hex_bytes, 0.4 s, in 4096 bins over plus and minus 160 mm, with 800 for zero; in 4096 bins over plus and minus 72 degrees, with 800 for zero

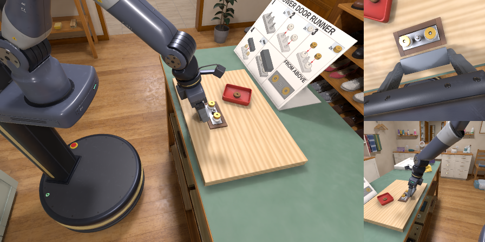R 70 482 464, 32 94 8, 22 0 -97, 89. Base. Camera 567, 1 77 64, 100 -2 0

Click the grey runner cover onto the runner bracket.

A287D68E5800800800438800800800
